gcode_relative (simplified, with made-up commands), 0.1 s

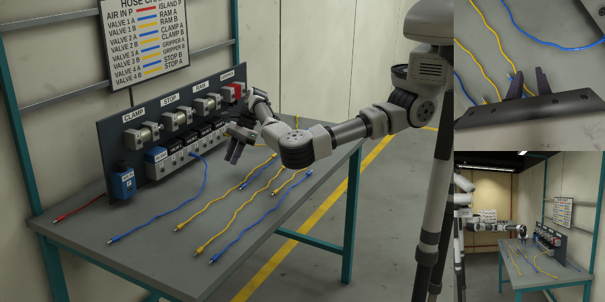R 775 137 87, 20 45 -87, 92 -38 1, 26. Base. Camera -53 1337 769, 53 -75 -41, -83 -56 -4

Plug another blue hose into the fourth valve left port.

G91 G1 X-8.5 Y1.3 Z-5.5 A0.0 B-0.2 C4.2 S25.9
